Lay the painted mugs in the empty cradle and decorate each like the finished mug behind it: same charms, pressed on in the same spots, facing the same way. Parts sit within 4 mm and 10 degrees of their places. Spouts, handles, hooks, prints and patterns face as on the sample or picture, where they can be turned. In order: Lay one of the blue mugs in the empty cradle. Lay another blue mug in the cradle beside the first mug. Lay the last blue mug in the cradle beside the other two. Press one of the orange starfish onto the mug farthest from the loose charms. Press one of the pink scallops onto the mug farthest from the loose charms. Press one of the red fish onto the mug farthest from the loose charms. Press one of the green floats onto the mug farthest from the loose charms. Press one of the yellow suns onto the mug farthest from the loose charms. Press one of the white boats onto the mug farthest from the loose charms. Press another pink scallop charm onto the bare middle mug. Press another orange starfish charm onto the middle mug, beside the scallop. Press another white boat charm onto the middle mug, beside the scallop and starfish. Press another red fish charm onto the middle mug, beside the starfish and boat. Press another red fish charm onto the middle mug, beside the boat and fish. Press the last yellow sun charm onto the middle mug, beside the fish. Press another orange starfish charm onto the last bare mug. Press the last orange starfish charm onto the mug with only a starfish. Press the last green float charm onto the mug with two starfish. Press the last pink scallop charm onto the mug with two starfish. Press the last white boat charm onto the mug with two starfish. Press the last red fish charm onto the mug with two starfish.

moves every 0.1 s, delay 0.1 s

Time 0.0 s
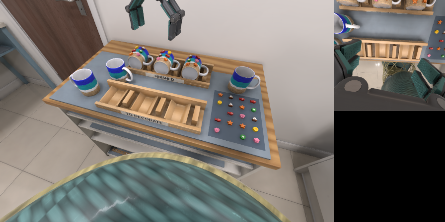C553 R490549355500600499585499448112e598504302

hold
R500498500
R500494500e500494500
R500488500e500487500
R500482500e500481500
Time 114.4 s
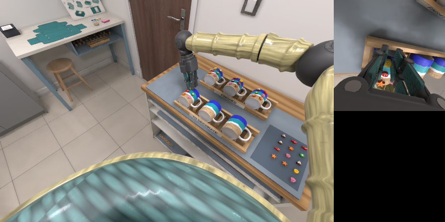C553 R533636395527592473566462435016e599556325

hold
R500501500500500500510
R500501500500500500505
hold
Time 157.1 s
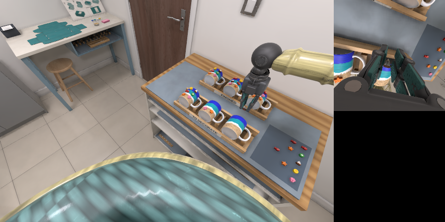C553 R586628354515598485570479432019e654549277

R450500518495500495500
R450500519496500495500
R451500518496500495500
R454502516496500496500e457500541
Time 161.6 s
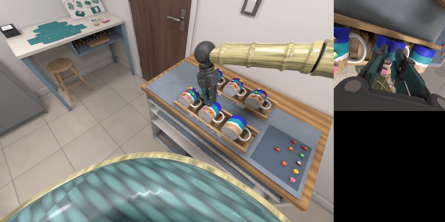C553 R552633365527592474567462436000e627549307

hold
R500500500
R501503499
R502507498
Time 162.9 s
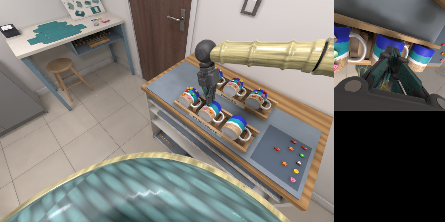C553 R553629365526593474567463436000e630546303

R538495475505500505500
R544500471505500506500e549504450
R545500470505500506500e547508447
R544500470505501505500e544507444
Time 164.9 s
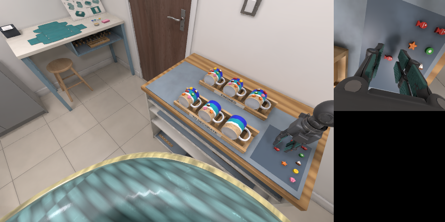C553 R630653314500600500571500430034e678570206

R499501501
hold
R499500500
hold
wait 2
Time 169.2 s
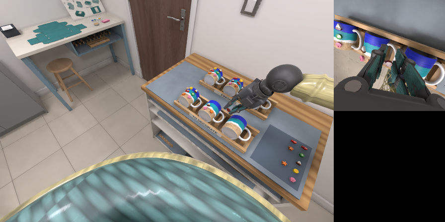C553 R568629351471591528565540436021e670565251

R485514511503500503500
R493513506
R497508503
hold
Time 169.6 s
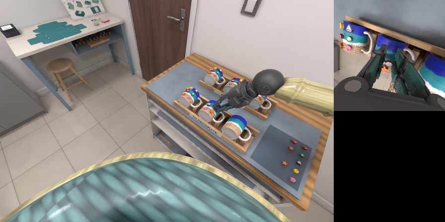C553 R562634356467589531564545438021e669568256

hold
hold
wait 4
R499502503
R498505504
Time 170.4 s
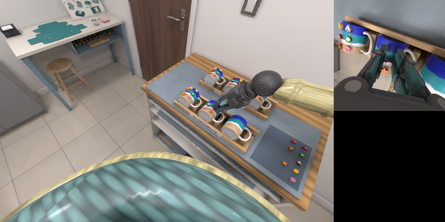C553 R562634356468589532564545438021e668568256

R498506504
R498505502
hold
hold
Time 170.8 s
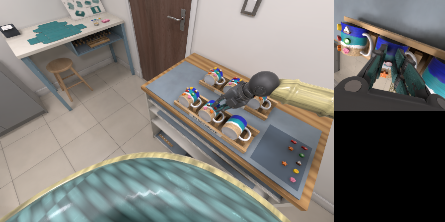C553 R561636357467589532564545438021e668569258

hold
R499502500500499499510
R499502500500499499505
R499501500500500500500
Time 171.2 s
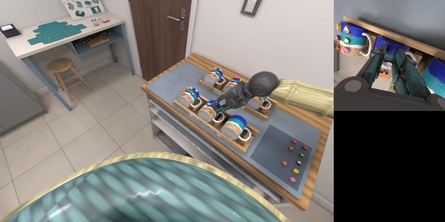C553 R561637357468589531565545438031e668569258

hold
R500499500
hold
hold
hold
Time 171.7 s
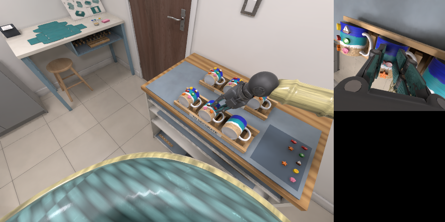C553 R561636357468589531564545438026e668569258

R501495498
R502490497
R502491497
R501495499500500499474
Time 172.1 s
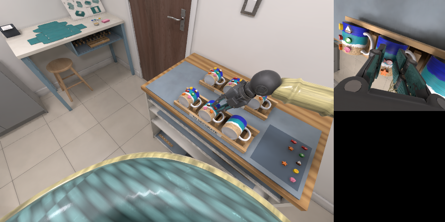C553 R562634357468589532564545438026e668568256

R500498501497500497500
R498499501495500495500e493492514
R497502502496500496500
R497506502
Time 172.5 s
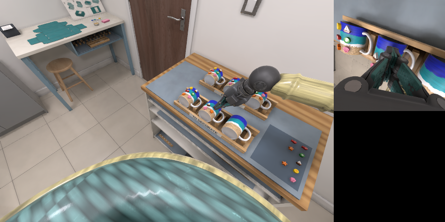C553 R561633357472592527566539436000e667565260

R498507502
R498507502
hold
hold
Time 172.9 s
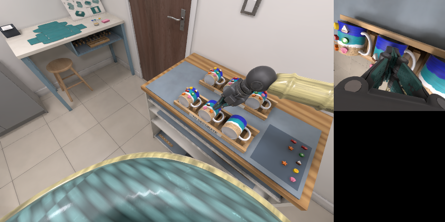C553 R561634358472592527566539436000e666565262

R501498499
R503490497
R510481493500500499500
R520478488498500498534e508491480
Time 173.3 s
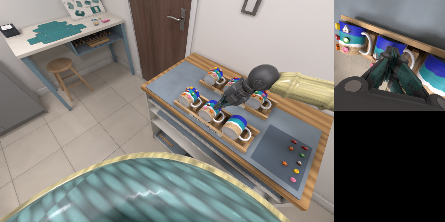C553 R563630356473592527567538436000e667563258

R534485484496500496500
R545495483494500494500
R550500483493500493500
R551499482493500493500e509497470
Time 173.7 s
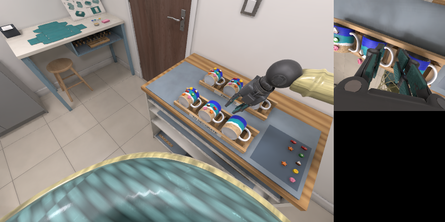C553 R581627349480596520569528433034e671560246

R551500482493501493500
R551500482493501493500
R551500482493500493500
R550501482493500493500
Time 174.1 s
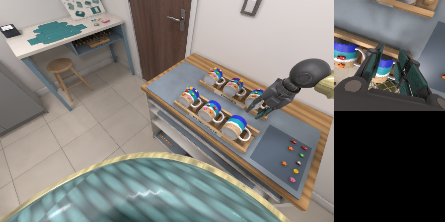C553 R603627341489599511571515431034e674559233

R551503483493500493500e505501476
R551507483494500494500
R549513483495501495500
R547517483496501496500
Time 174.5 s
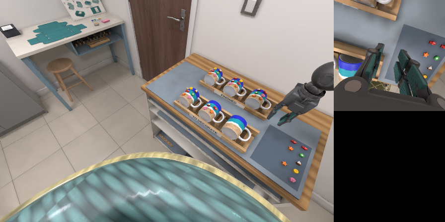C553 R624630334497600503571504430034e676560223

R546523484497500497500
R544527486
R542530486e503516477
R540529486e502517479
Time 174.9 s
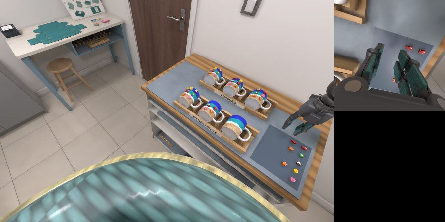C553 R644641327499600500571501430034e678565212

R534528488500500499500
R526524491
R514518495
R505513498
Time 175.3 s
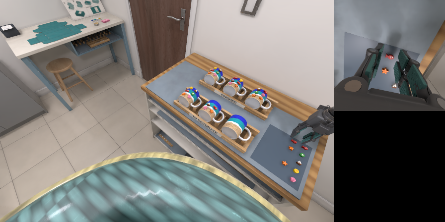C553 R655651323499600500571500430034e678569207

R500506500
hold
hold
hold
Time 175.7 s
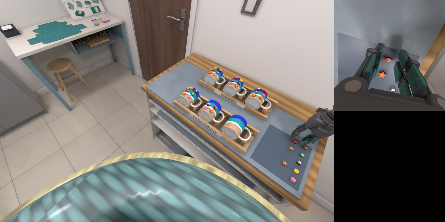C553 R655653323500600500571500430034e678569207

R500500500
R500502500
R499507501
R499510501
R499512501
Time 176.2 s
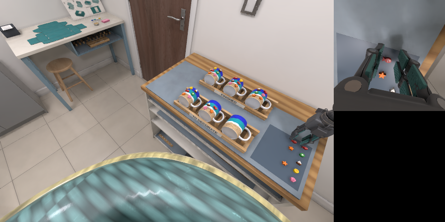C553 R655655323500600500571500430034e678570208

R499509501
hold
hold
R500502500501500500466
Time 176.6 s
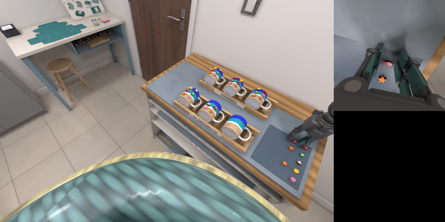C553 R655658324500600500571500430034e678571209

hold
hold
R500502500500500500500
R499499500
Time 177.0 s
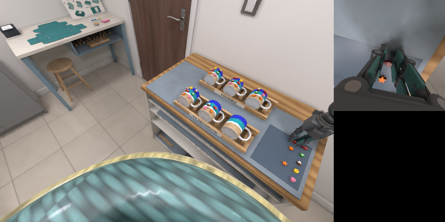C553 R655658323500600500571500430021e678571208

R499494500
R495484503
R487473507
R476467512e499490513
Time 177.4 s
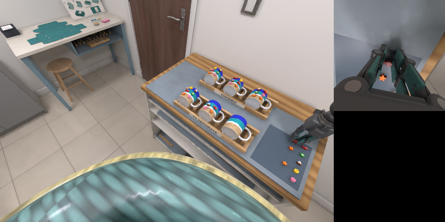C553 R654653324500600500571500430021e678568209

R467465516e499489518
R462465519e498486524
R460466520e496485530
R458468521499500499500
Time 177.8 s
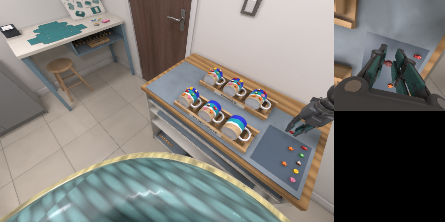C553 R640639331500600500571500430021e677563219

R455474522498500498500
R453480523497500498500
R451487524496500497500
R451493525495500496500e483489557
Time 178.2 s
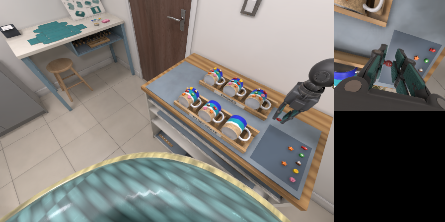C553 R621629340503600497571495430021e673555238

R451497525495500495500
R451500525495500495500
R450500525495500495500
R450500525495500495500
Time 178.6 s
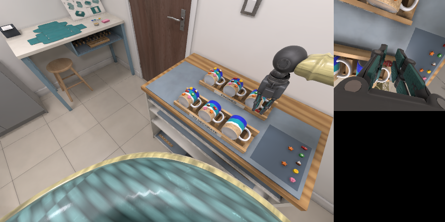C553 R599628351511599489570484431021e662550264

R450500525495500494500e465494557
R450500524495500494500
R450500524495500495500
R451500525495499495500
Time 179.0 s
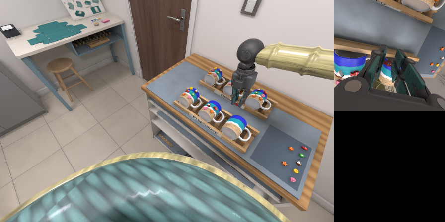C553 R578628361519596481569473432021e645547288

R451500524495499495500
R459504519496500495500
R472512512497500496500e473508526
R487515505
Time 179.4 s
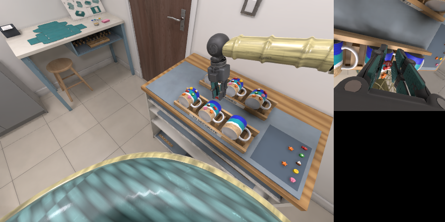C553 R559629370527593474566463435021e629548305

R498513499
R501508498
hold
hold
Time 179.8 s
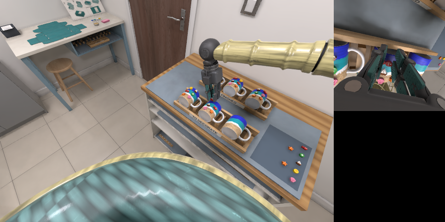C553 R557634371527593474566462435021e628550306

hold
hold
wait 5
R501500499
hold
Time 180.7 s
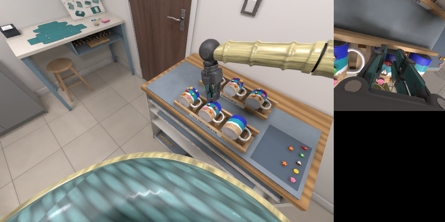C553 R557634371527593474566462435021e628550306

hold
hold
R500502500
R501505500
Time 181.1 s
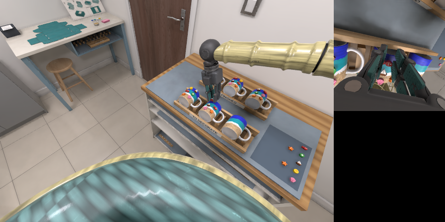C553 R558634371527593474566462435021e628550306

R501506499499500500500
R501505499
hold
hold
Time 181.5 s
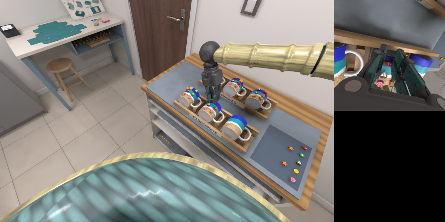C553 R558636370527592473566461436021e628551306

R500500500
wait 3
R500500500500500500510
R500500500500500500505
hold
hold
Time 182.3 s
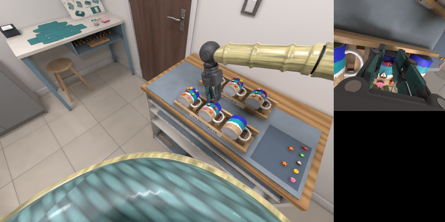C553 R558636370527592473566461436026e628551306

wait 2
R498495501
R497491503
R497492502
R498496501
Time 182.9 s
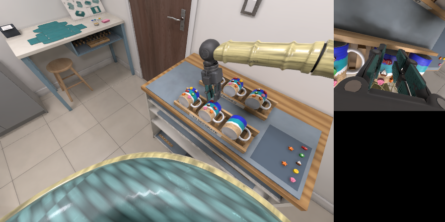C553 R557633371527592473566462436026e628550306

hold
R500499500
R500499500500500500474
hold
